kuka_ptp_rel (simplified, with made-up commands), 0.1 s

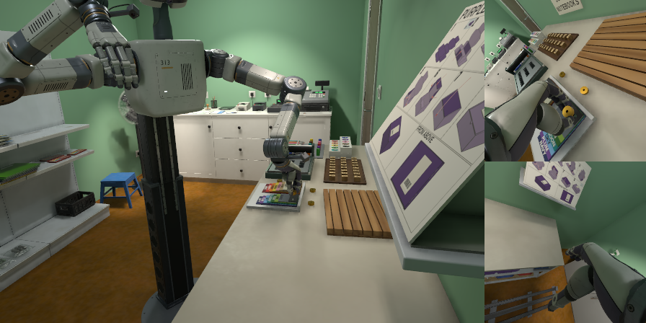R joints 73 73 -37 124 -101 98 -136, 456 -324 525, 0 0 -100, 100 0 0, 96, tips 15 -12 123, 21 106 124, 4 106 125, -13 107 122, -28 104 102. L joints 66 35 -107 90 62 -97 172, 454 271 74, 1 0 -100, 28 -96 0, 17, tips 15 -31 124, 24 -63 125, 6 -63 125, -10 -43 56, -22 -42 51. Torso joints 916. Base. Camera 1233 -605 559, -74 60 -29, 64 77 -5

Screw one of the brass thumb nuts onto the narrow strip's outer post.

R: PTP_REL {A1 0.16, A2 -0.18, A3 -0.02, A4 0.14, A5 -0.03, A6 0.24, A7 0.21}
L: PTP_REL {A1 -0.11, A2 0.05, A3 -0.02, A4 -0.13, A5 -0.11, A6 0.20, A7 -0.09}
L: GRIP(2.4)
